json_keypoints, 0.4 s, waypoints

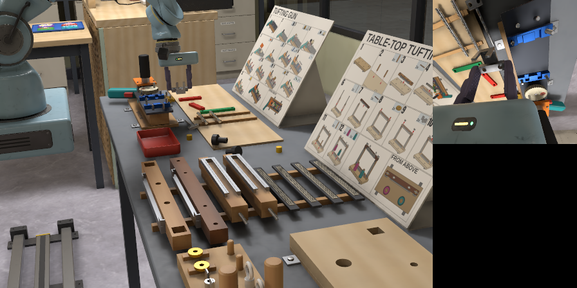R 458 143 849, -1 -21 -98, -99 10 -1, 43. Base. Camera 177 -1373 1218, 24 91 -33, 96 -27 -4
{"arm": {"points": [459.8, 168.5, 966.6, 489.6, 140.3, 849.4, 426.6, 146.6, 849.0]}, "base": [0.0, 0.0, 0.000]}

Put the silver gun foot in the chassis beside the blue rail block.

{"arm": {"points": [390.6, 125.6, 963.4, 417.7, 100.1, 846.2, 364.1, 100.4, 846.0]}, "base": [0.0, 0.1, 0.000]}
